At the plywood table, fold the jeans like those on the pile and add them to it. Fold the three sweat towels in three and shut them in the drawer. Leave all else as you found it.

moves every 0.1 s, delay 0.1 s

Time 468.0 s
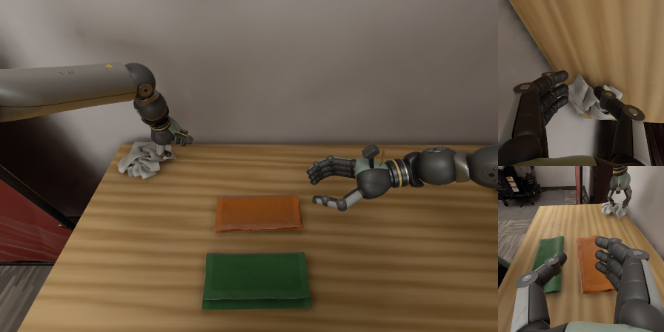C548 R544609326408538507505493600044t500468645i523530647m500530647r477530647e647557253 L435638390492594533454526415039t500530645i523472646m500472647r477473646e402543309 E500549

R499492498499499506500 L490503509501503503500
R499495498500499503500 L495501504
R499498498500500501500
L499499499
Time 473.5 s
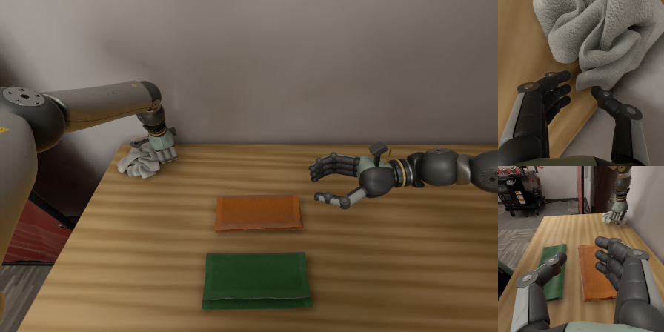C548 R544606326405531506504494600044t500468645i523530647m500530647r477530647e647558252 L423657400488597523457474587031t500525645i523476647m500476647r477476647e417555316 E500549

L498509499
L498509499
L499506500
L500504500
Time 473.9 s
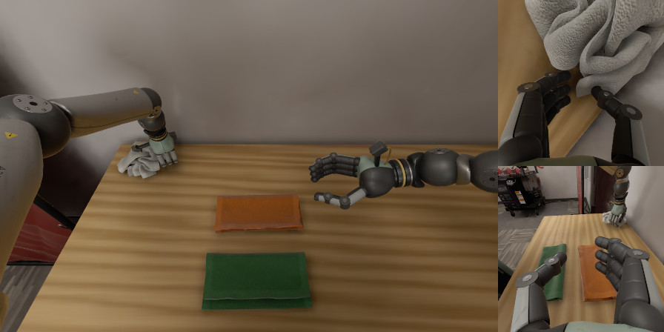C548 R544606326405531506504494600044t500468645i523530647m500530647r477530647e647558252 L422662400488596524458473587031t500525645i523476647m500476647r477476647e417558316 E500549

hold
hold
hold
L499499498
hold
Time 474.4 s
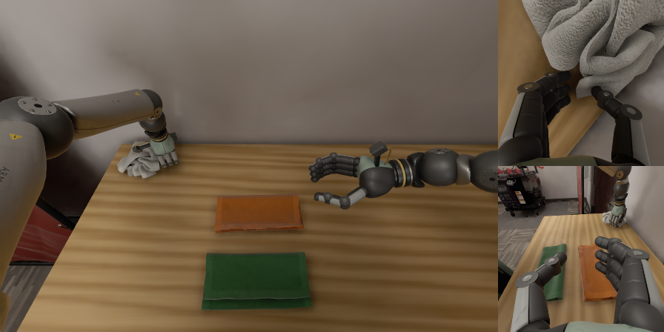C548 R544606326405531506504494600044t500468645i523530647m500530647r477530647e647558252 L422662400488596524458473587031t500525645i523476647m500476647r477476647e418559316 E500549

L499500499
L499501499
L500502499
L499502499
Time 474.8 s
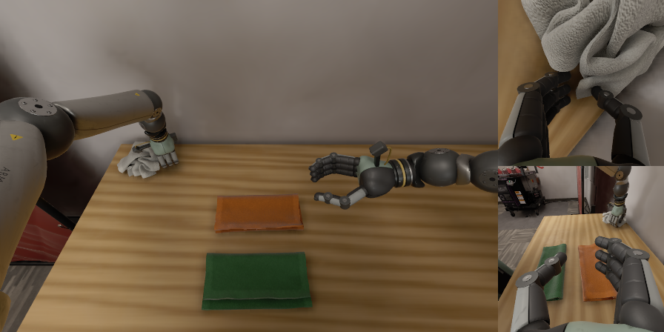C548 R544606326405531506504494600044t500468645i523530647m500530647r477530647e647558252 L422663400488596524458473587031t500525645i523476647m500476647r477476647e418559316 E500549

L499503499
L499502499
Lr500499500
Lm500499500
hold
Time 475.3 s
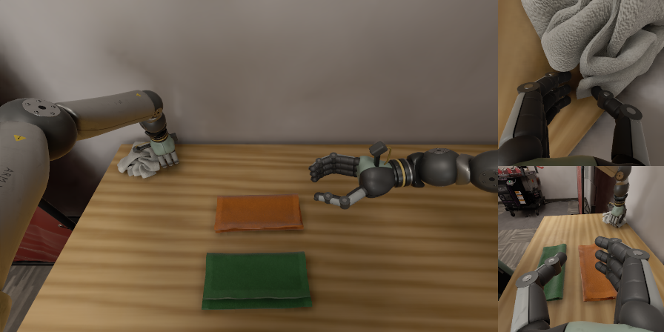C548 R544606326405531506504494600044t500468645i523530647m500530647r477530647e647558252 L422663401488596524458473587031t500525645i523477646m500477646r477477646e419560317 E500549

Lr500498500
Lt500498500i500501500m500501500r500501500
L498502500t500495500i500504500m500504500r500504500
L498502501
L497501502t500495500i500504500m500504500r500504500
Lt500495500i500504501m500504501r500504501
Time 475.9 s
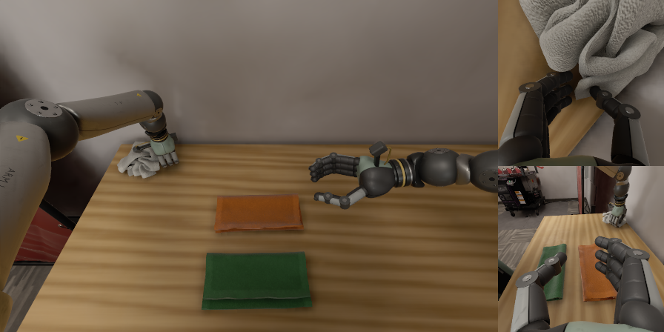C548 R544606326405531506504494600044t500468645i523530647m500530647r477530647e647558252 L422663401488596524458473587025t500522645i523480646m500479646r477480646e419560317 E500549

L497500501t500495500i500504501m500504501r500504501
L497501502t500495500i500504500m500504500r500504500
L498501502t500495500i500505500m500505500r500506500
L498500501t500495500i500505500m500505500r500505500
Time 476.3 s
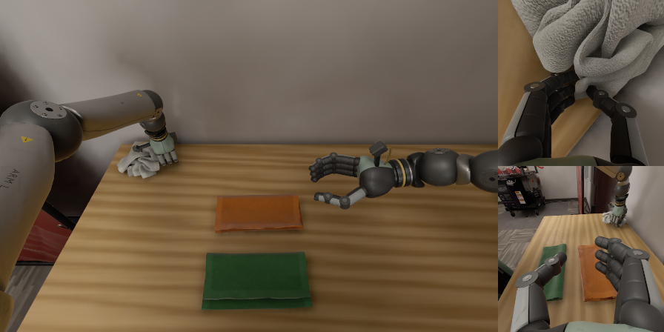C548 R544606326405531506504494600044t500468645i523530647m500530647r477530647e647558252 L421663402488596524458473587015t500517645i523484647m500484647r477484647e421561317 E500549

L498500501t500495500i500505500m500505500r500505500
L498501501t500494500i500505500m500506500r500506500
Lt500498499i500505500m500502500r500506500
Li500505500r500506500
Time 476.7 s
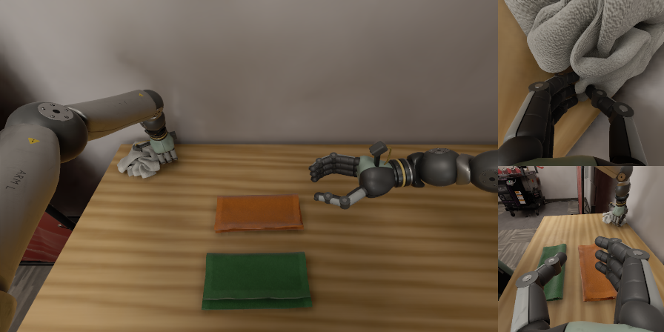C548 R544606326405531506504494600044t500468645i523530647m500530647r477530647e647558252 L421663403488596524458473587012t500516646i523490647m500486647r477490647e422562317 E500549

L499501499i500506500m500498500r500506500
Li500506500r500506500
L499501499i500506500
Lt500495498i500502498m500502499r500503498
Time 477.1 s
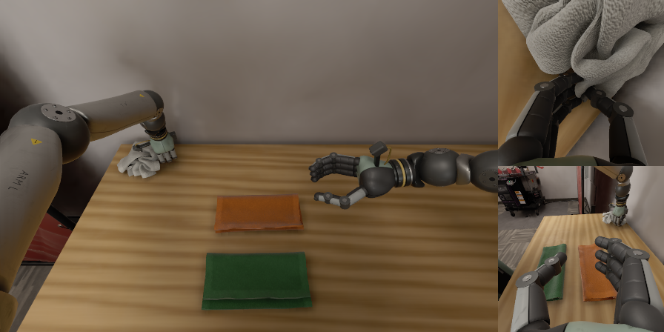C548 R544606326405531506504494600044t500468645i523530647m500530647r477530647e647558252 L421664403488596524458473587007t500514645i523495647m500489646r477497647e422562317 E500549

Lt500487494i500505496m500506498r500506496
Lt500480491i500508495m500510497r500509495
Lt500481491i500509496m500510497r500508496
Lt500482491i500507497
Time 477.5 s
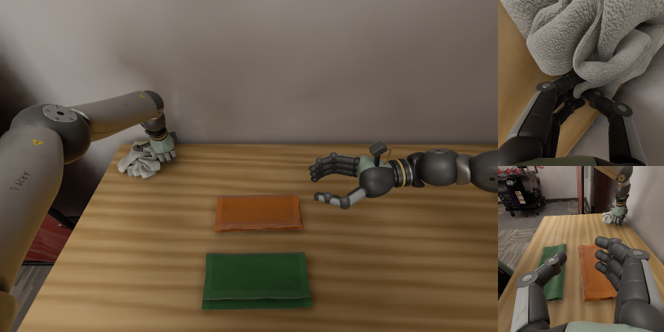C548 R544606326405531506504494600044t500468645i523530647m500530647r477530647e647558252 L421664404488596524458473587002t500510644i523500644m500490645r477503644e423563317 E500549

hold
L499498498
L500493497m500511496
L500488497m500512496
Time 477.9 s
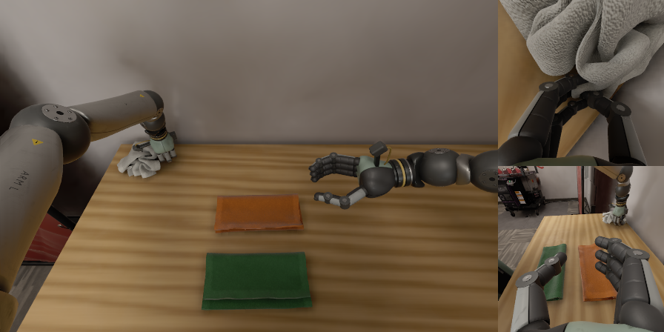C548 R544606326405531506504494600044t500468645i523530647m500530647r477530647e647558252 L420664403488596524458473587002t500508643i523504643m500489646r477507642e422562317 E500549

L499486497t500484491
L499486497e497497501
L499486497i500504498
L499487497r500502499
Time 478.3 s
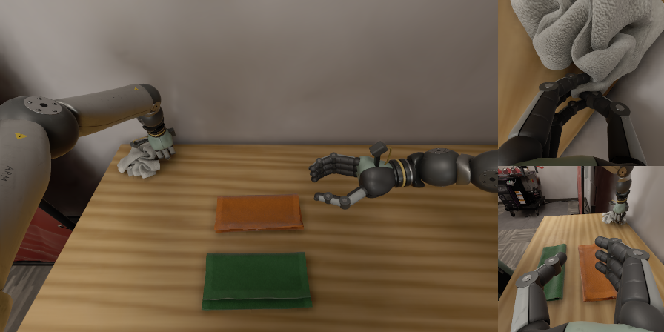C548 R544606326405531506504494600044t500468645i523530647m500530647r477530647e647558252 L421659403488596524458473587001t500507643i523504643m500488647r477507642e419559317 E500549

L499486497
L500488498
L499493498r500501500
L499498498
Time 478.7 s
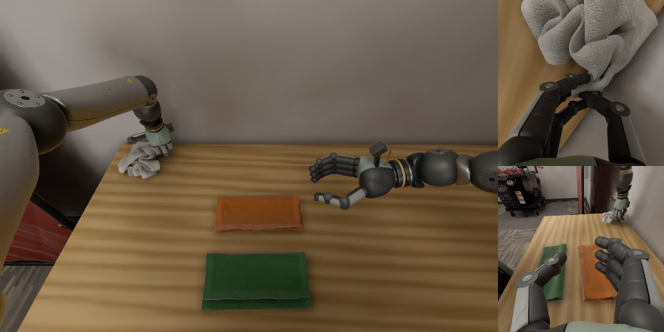C548 R544606326405531506504494600044t500468645i523530647m500530647r477530647e647558252 L421654402489596524458473587001t500507643i523504643m500488647r477508642e417556316 E500549

hold
Lm500514495
L499496497
R499498499500500501500 L498488494500499499500
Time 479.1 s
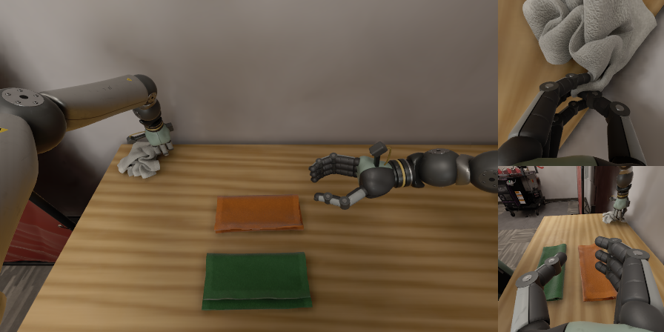C548 R544606326405531506504494600044t500468645i523530647m500530647r477530647e647558252 L421653402489596524458473587001t500507643i523504643m500488647r477509642e417555316 E500549

R499496500 L496477491501499498500
R499495501500500501500 L495467487502499497500
R498494501 L493460484502498496500
R498494501500500501500 L493458484501498496500
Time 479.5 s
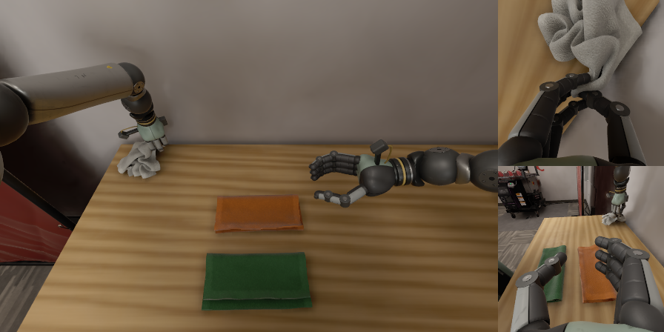C548 R544605326405530506504494600044t500468645i523530647m500530647r477530647e647558252 L419642398491596526456473585001t500507643i523505643m500488647r477509642e409548312 E500549

R499494501500500502500 L493458484501498496500
R500495502 L494458484501498496500
R499494502500500501500 L495459484501499496500i500503499
R499494503500500502500 L497458484502499495500
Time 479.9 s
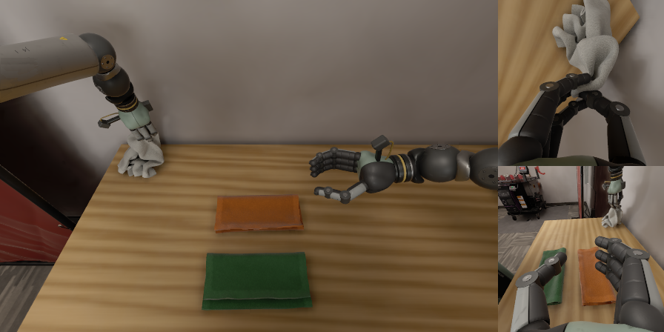C548 R543602328404528505504495600044t500468645i523530647m500530647r477530647e647558253 L417624391496596528451474583001t500507643i523505643m500488647r477509642e396539304 E500549

R499495503 L499459483501498495500
R498495502500499502500 L502459483500498494500e488483484
R498495502500499502500 L506459483500499492500t500484492e489484484
R498496502500500502500 L508460482500499492500e490487485
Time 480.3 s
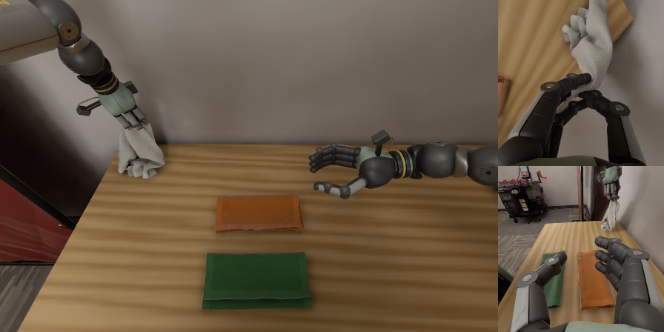C548 R543600329403525505503495600044t500468645i523530647m500530647r477530647e647558254 L417606385504595530447477582001t500506643i523506643m500488647r477509642e388531296 E500549

R498496502500500502500 L509461482500499492500e492486485
R498495503 L509459483500499492500t500484491r500501499e494482484
R498495503500500502500 L509460482500499493500i500503499m500515495e495481484
R498495503500500502500 L510461482500499493500r500501500e496481484
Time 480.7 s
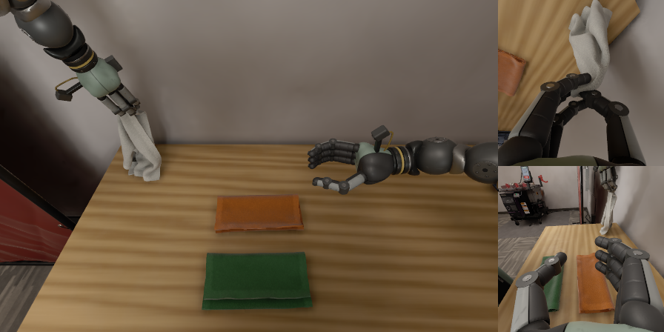C548 R542598331403523504503495600044t500468645i523530647m500530647r477530647e646558256 L422588377515594531444483581001t500506643i523505643m500487647r477509641e384524288 E500549

R498496503499499502500 L510461483500499492500e496485485
R498495503499499502500 L510461483500499492500i500503498m500516494e497484483
R497495503500500502500 L513463482500499492500r500501500e498485485
R498495503500500502500 L518464480499499491500e498490488
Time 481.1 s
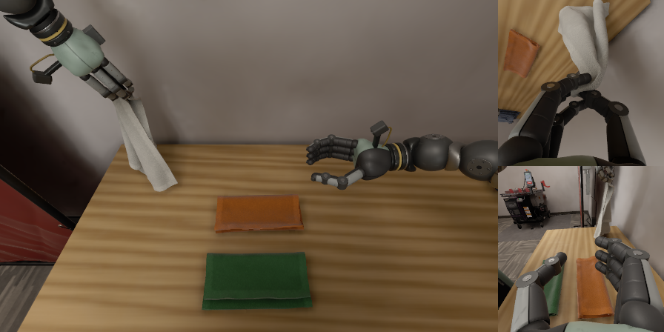C548 R541597333402520503503496600044t500468645i523530647m500530647r477530647e646558258 L427571370525591532440489579001t500505643i523506643m500487647r477510642e381517280 E500549

R498495503500500502500 L522468480499499491500e500489489
R497495504500500502500e498498508 L526471481499499491500e500490490
R497495504500500502500 L529474480498499491500e500494494
R498495504500500502500 L530475480498499491500e500497496
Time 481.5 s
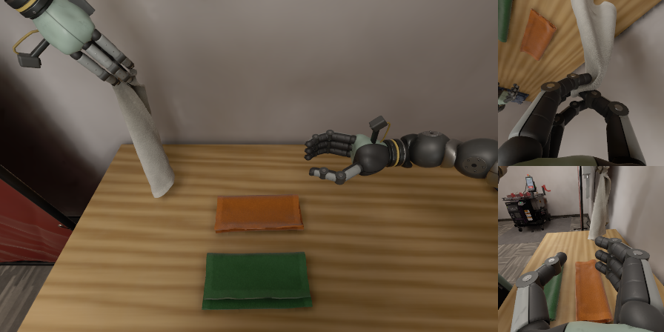C548 R540595335401517503503497600044t500468645i523530647m500530647r477530647e645558260 L438557362537588531438498578001t500505643i523506643m500487647r477510642e380512274 E500549

R498495504499500502500 L529476480498499491500e499498497
R498494504 L529475480498500491500
R497495503500499502500 L528476481498500491500
R497496502 L524479483498499492500
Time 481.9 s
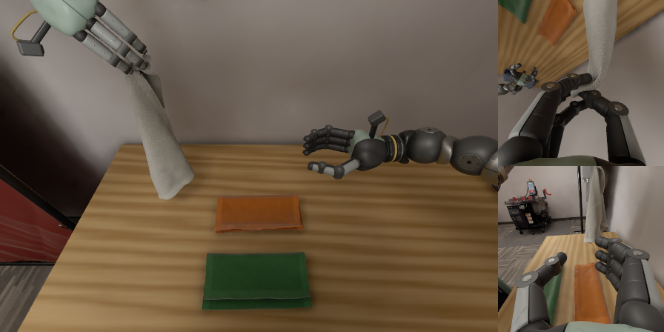C548 R539593337401514503502497600044t500468645i523530647m500530647r477530647e644558262 L451547354548583529438509578001t500505643i523506642m500487648r477510642e379511271 E500549

R498496502500500501500 L519483487499499494500
R499496502500500501500 L515487489499500495500
L510492492
L504496496500500498500
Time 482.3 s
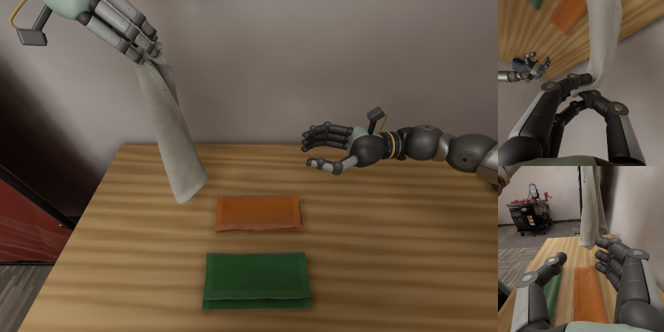C548 R539591338401512502502498600044t500468645i523530647m500530647r477530647e644558264 L459540349555579528438516577001t500505643i523506642m500487648r477510642e379511271 E500549

hold
hold
hold
hold
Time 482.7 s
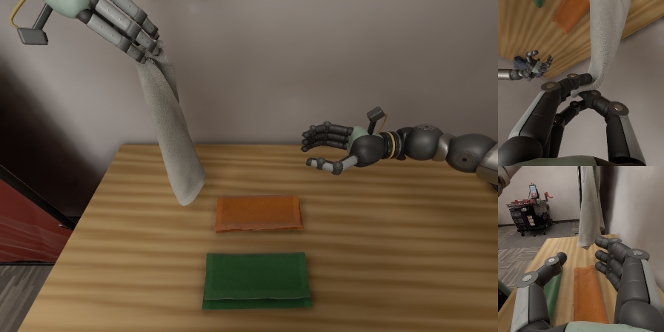C548 R539591338401512502502498600044t500468645i523530647m500530647r477530647e644558264 L460540348555578528438516577001t500505643i523506642m500487648r477510642e378512271 E500549

hold
hold
hold
hold
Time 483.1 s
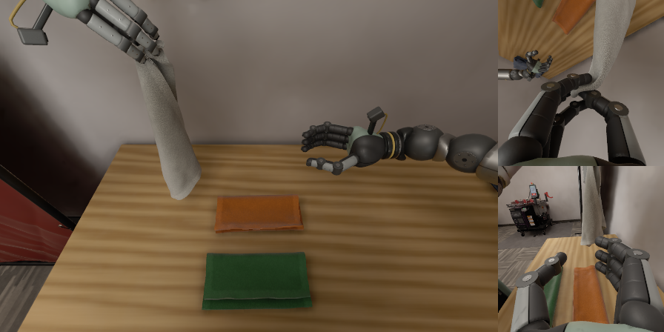C548 R539591338401512502502498600044t500468645i523530647m500530647r477530647e644558264 L460540348555578528438516577001t500505643i523506642m500487648r477510642e378512271 E500549

hold
hold
hold
hold
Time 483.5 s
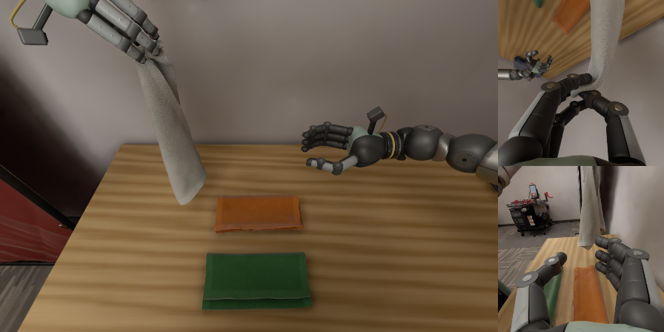C548 R539591338401512502502498600044t500468645i523530647m500530647r477530647e644558264 L460540348555578528438516577001t500505643i523506642m500487648r477510642e378512271 E500549

hold
hold
hold
B496505500
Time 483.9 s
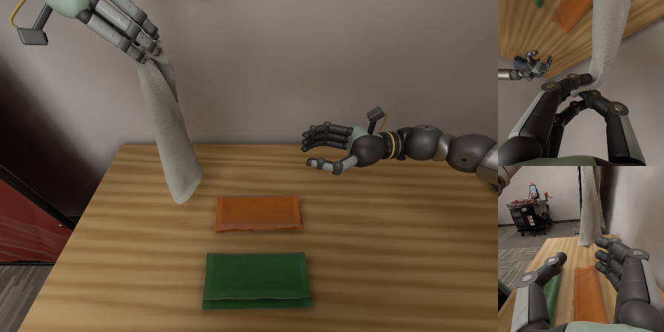C548 R539591338401512502502498600044t500468645i523530647m500530647r477530647e644558264 L460540348555578528438516577001t500505643i523506642m500487648r477510642e378512271 E500549

B490514500
B484523500
B478531501
R495497497 B472539501
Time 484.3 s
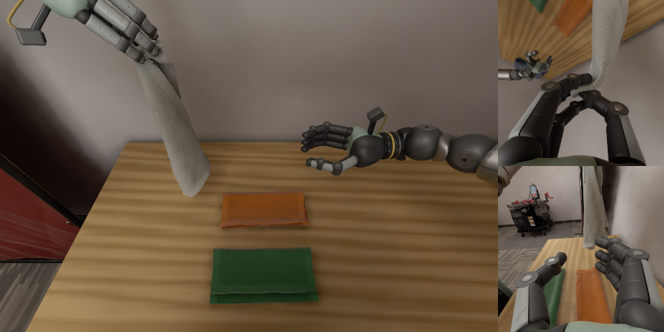C548 R538592338401512502501498600044t500468645i523530647m500530647r477530647e644558264 L459540348555579528438516577001t500505643i523506642m500487648r477510642e378512271 E500549

B468544501
B465549501
B463551501
B462553501
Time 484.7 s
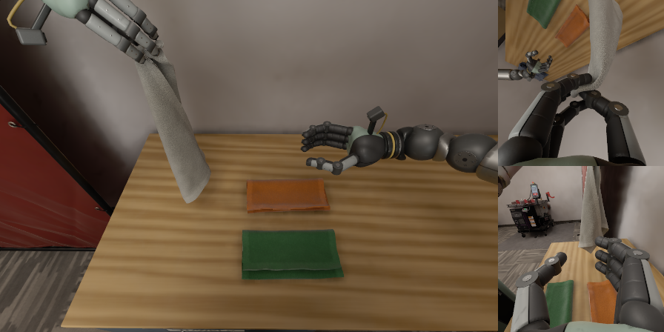C548 R538591338401512502502498600044t500468645i523530647m500530647r477530647e647558266 L460540348555578528438516577001t500505643i523506642m500487648r477510642e381512272 E500549

B463553501
L500499499 B463552501
B466547501
B469543501
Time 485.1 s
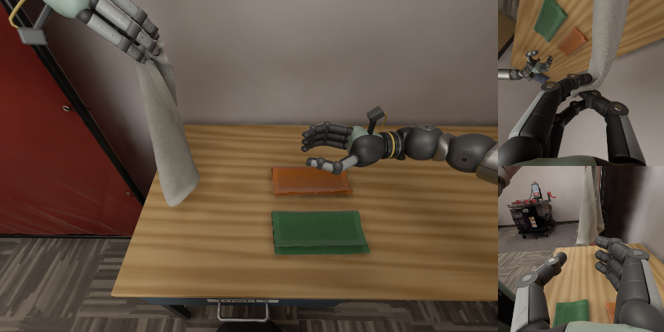C548 R539591338401512502502498600044t500468645i523530647m500530647r477530647e647558266 L460540348556578528438517577001t500505643i523506642m500487648r477510642e382512273 E500549

B474536500
B479529500
B485521500
B492512501
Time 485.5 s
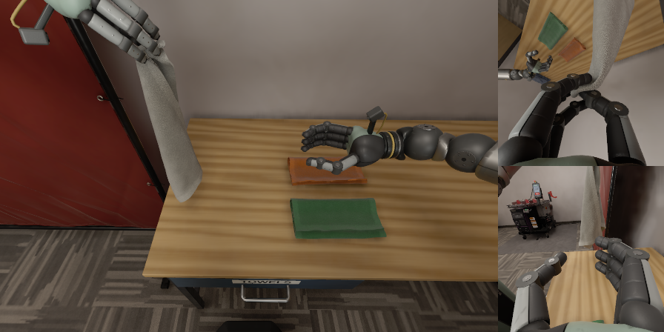C548 R539591339401512502502498600044t500468645i523530647m500530647r477530647e646558266 L460540349556578528438517577001t500505643i523506642m500487648r477510642e381512273 E500549

hold
hold
hold
hold
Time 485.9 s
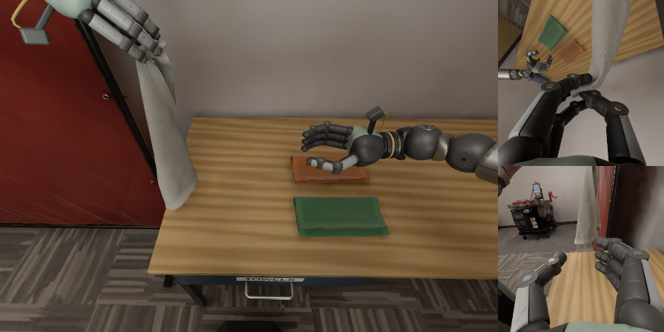C548 R539592339401512502502498600044t500468645i523530647m500530647r477530647e643558264 L460540349555578528438517577001t500505643i523506642m500487648r477510642e379512271 E500549

hold
hold
hold
hold
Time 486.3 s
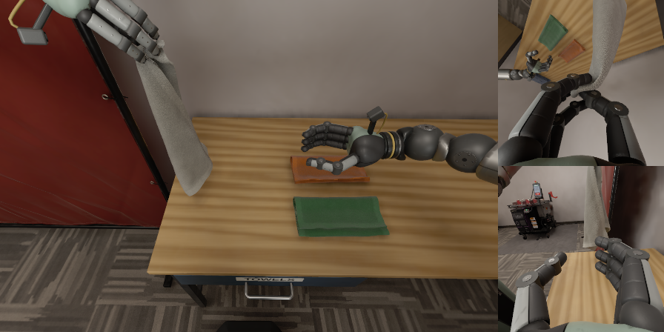C548 R539591338401512502502498600044t500468645i523530647m500530647r477530647e644558264 L460539348555578528438516577001t500505643i523506642m500487648r477510642e379512271 E500549

hold
hold
hold
hold
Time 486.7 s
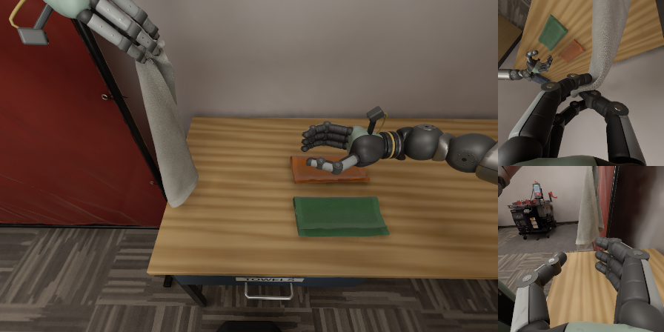C548 R538591338401512502502498600044t500468645i523530647m500530647r477530647e644558264 L460540348555578528438516577001t500505643i523506642m500487648r477510642e378512271 E500549

Li500494500r500495500
Li500495500
Li500495500r500495500
Li500494501r500495500
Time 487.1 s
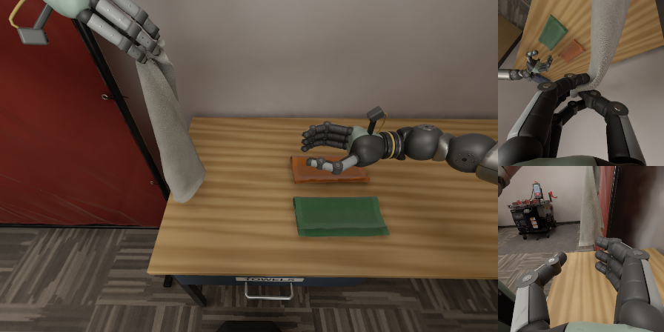C548 R538591338401512502502498600044t500468645i523530647m500530647r477530647e644558264 L460540348555578528438516577000t500505643i523503642m500487648r477507641e379512271 E500549

Li500493501r500494500
Li500493501r500494501
Li500492502r500492502
Li500492502r500492503
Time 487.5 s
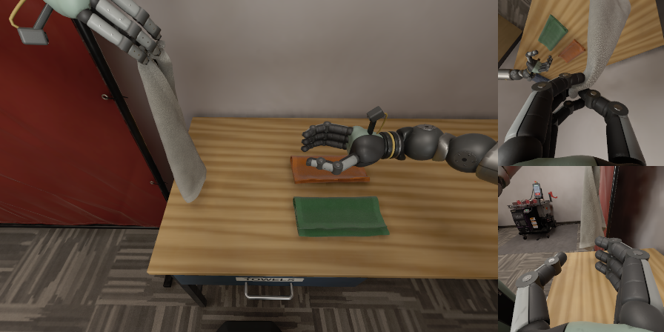C548 R538591338401512502502498600044t500468645i523530647m500530647r477530647e644558264 L460540348555578528438516577000t500504643i523495643m500486648r477501642e379512271 E500549

Li500491502r500492503
Li500492502r500492502
Li500492501r500492501
Li500492501r500492501
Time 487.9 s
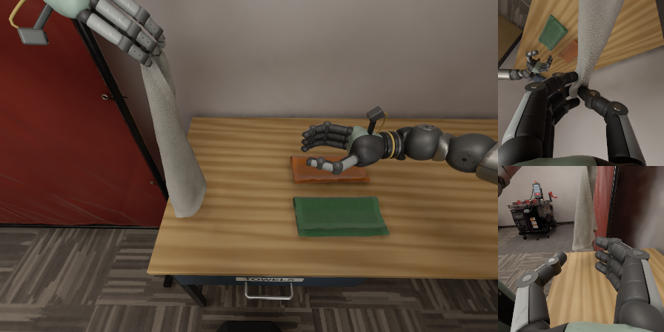C548 R538591338401512502502498600044t500468645i523530647m500530647r477530647e644558264 L460540348555578528438516577000t500503642i523486646m500486648r477491645e379512271 E500549

Li500492500r500492501
Li500492500r500491501
Li500491500r500491501
L499499498i500491501r500493501
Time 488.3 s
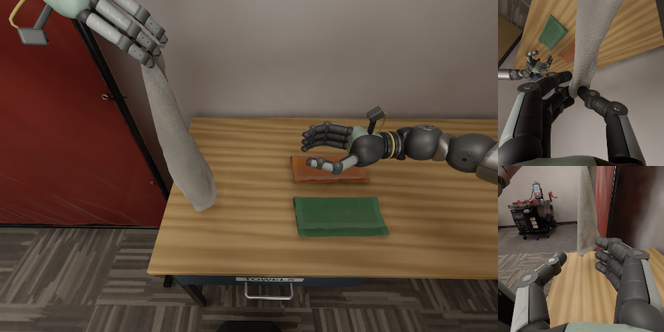C548 R538591338401512502502498600044t500468645i523530647m500530647r477530647e644558264 L460540348555578528438516577000t500503642i523476646m500486648r477482646e379512271 E500549

Li500492501
hold
hold
Lr500499500
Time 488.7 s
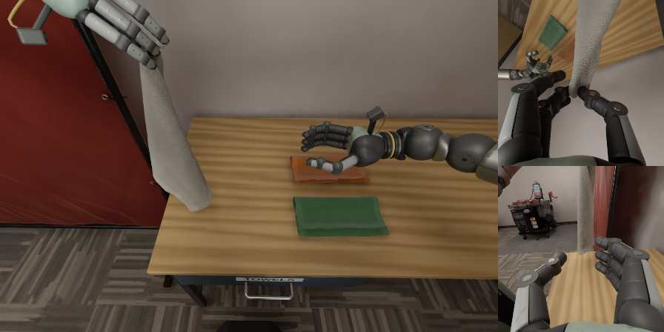C548 R538591338401512502502498600044t500468645i523530647m500530647r477530647e644558264 L460540348555578528438516577000t500503642i523468647m500486648r477476647e378512271 E500549

hold
hold
hold
hold
